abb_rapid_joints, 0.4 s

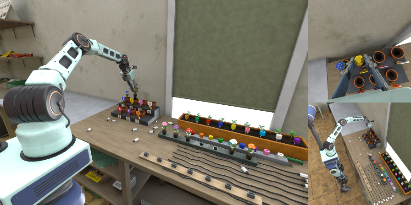R joints -36 59 -36 58 31 44 4, 776 214 204, 47 1 -88, 1 -100 -1, 33. Torso joints 442. Base. Camera -149 -494 516, 82 46 -35, 49 -87 -1
MoveAbsJ [-35.6,58.7,-36.4,58.0,30.6,43.9,4.1], vmax, fine, tool0;
g_MoveTo 32.7;
Set_torso [442.0];
Set_base [0.0,0.0,0.0];

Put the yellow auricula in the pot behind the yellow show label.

MoveAbsJ [-35.3,60.4,-35.3,58.9,31.0,41.1,3.8], vmax, fine, tool0;
g_MoveTo 30.4;
